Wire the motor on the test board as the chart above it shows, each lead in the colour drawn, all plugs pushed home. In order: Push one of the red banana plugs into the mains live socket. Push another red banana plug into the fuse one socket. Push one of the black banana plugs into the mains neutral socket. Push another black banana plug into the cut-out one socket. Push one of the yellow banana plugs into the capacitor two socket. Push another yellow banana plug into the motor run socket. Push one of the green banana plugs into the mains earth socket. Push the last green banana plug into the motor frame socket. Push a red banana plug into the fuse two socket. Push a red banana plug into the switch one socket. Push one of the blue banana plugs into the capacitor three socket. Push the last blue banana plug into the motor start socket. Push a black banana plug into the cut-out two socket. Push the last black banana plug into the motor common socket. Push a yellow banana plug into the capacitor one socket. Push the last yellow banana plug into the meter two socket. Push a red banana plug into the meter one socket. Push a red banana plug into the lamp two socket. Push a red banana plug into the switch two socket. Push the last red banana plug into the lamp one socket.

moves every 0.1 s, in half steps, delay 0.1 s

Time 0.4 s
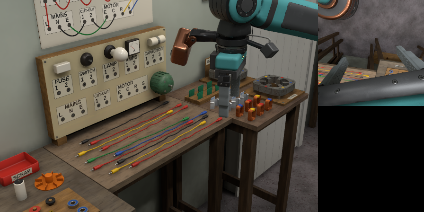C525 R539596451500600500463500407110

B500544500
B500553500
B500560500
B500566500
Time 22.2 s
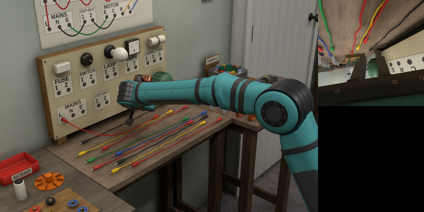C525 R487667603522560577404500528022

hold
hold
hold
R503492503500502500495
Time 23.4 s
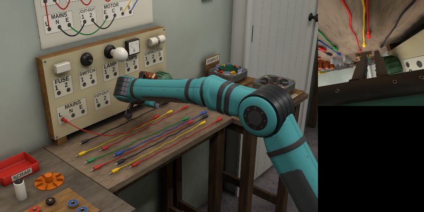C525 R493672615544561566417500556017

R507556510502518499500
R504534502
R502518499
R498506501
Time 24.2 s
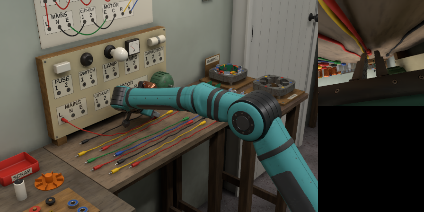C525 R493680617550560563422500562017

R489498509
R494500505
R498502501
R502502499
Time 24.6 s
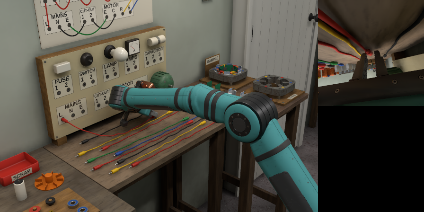C525 R491681619550560563422500562017

R502502496
R500500497
R500498497
hold
R502496499500500500483
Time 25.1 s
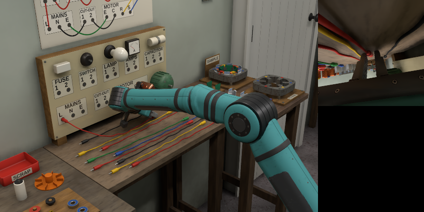C525 R491682619550560563422500562017

hold
hold
hold
hold
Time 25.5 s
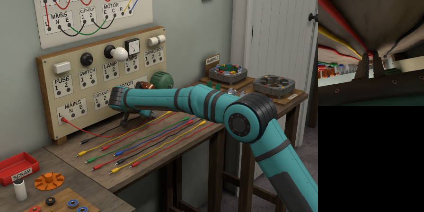C525 R491682619550560563422500562010

hold
R500496497500500500510
R500496497500500500509
hold
hold
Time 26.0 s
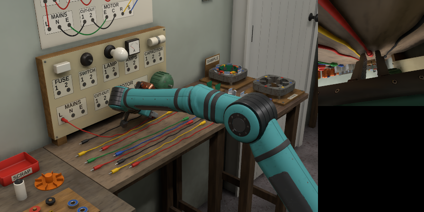C525 R491682619550560563422500562019

R502496496
R501496494
R498496491
R495496491
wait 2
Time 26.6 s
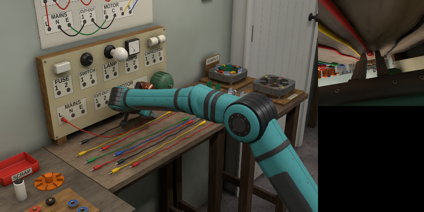C525 R491682618550560563422500562019

R500498497500500500481
hold
hold
hold
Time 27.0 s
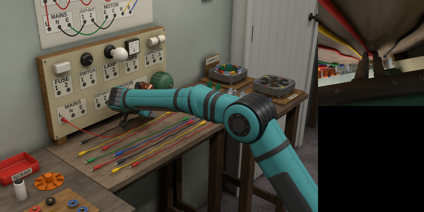C525 R490682618550560563422500562010

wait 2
R500488497
R499474496500498500500
R492446486499488496500
R481424477500474490500
R464410457499458483500
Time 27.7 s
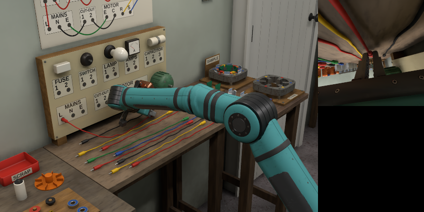C525 R490679618549560563421501561010

R449412438499446478500
R434418416498442478500
R428426402498442479500
R419434390497444482500
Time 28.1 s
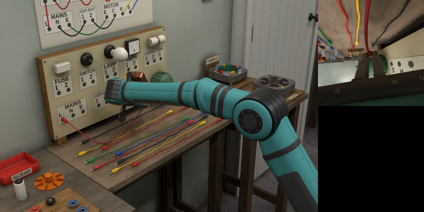C525 R482664609537555575408511537010

R416438384497446482500
R412440380496448482500
R410442379496450482500
R406444382497452484500
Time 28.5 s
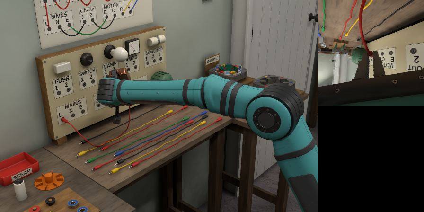C525 R468654590518554583403523506010

R403446385496450484500
R401446389500450482500
R397444397501448482500
R392446410502446482500
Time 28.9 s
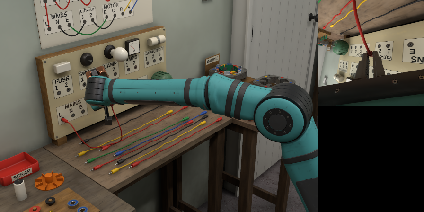C525 R449644568497554584410534475010

R387448428504444480500
R385450454508442482500
R385456478508446484500
R397466505508456488500
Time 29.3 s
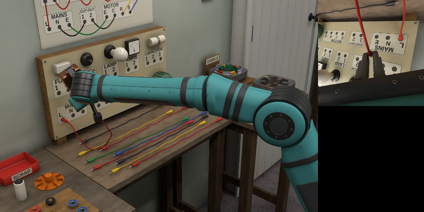C525 R433636557479554582424544452010

R415476523505470494500
R444486528504484498500
R469492523503492500500
R489494511
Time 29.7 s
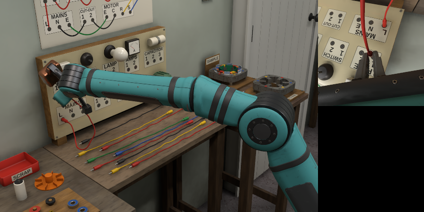C525 R417632559465553578439550439010

hold
hold
hold
hold
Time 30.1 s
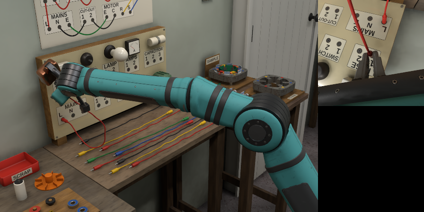C525 R415631560464552578439550438010

hold
R503498500
hold
hold
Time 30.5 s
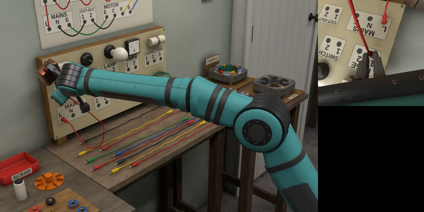C525 R415632561464552578439550438010

R503496500
hold
hold
R501498501
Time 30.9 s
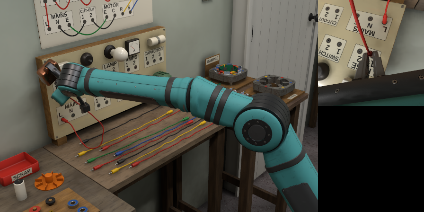C525 R415632561464552578439550438010

R499498504
R496500507
R493498507
R493498507
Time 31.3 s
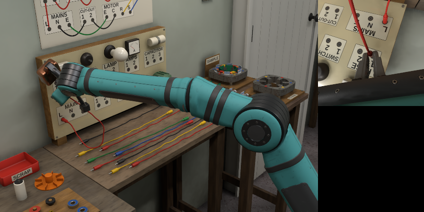C525 R415632562464552578439550438010

R493496507
R494498508
R493498507
R493496507
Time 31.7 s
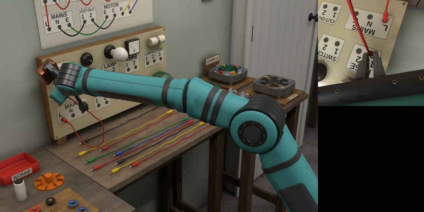C525 R413632563464552577439550438010

R491496508
R493498510501500501500
R493498510
R493498510503498503500
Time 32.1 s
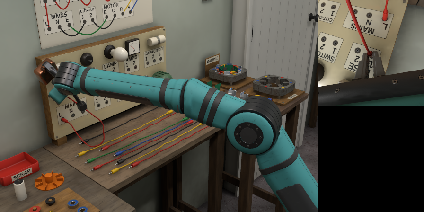C525 R412632564464552577439550438010

R490500513
R489500514
R489500514
R490498513
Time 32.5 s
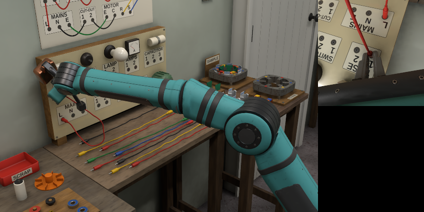C525 R411632565463552577439550438010

hold
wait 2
R497498506501500501500
R503498500
R504498499
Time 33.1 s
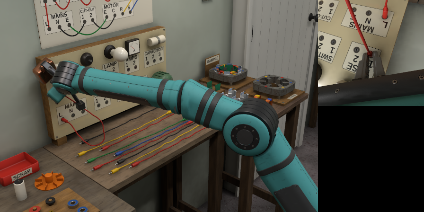C525 R411632565464552577439550438010

R504498499500500500510
R504498501500500500509
R503496500
hold
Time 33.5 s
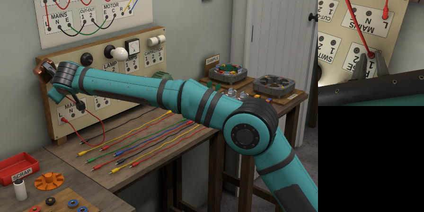C525 R411632566464552577439550438019

hold
hold
hold
hold
hold
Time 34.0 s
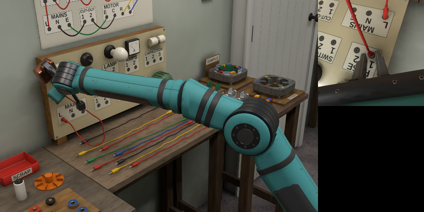C525 R411632566464552577439550438019

R504492493
R509486486
R519468473497496500500
R530452465492490497500
R543436469483478497500
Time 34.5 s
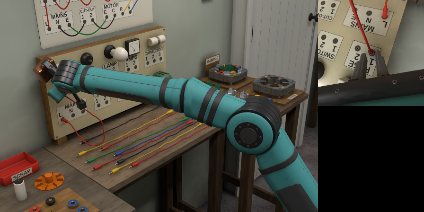C525 R413628562463553576441549436019

R550432481475466496500
R552444500471458496500
R554466512469454498500
R553500524468452499500
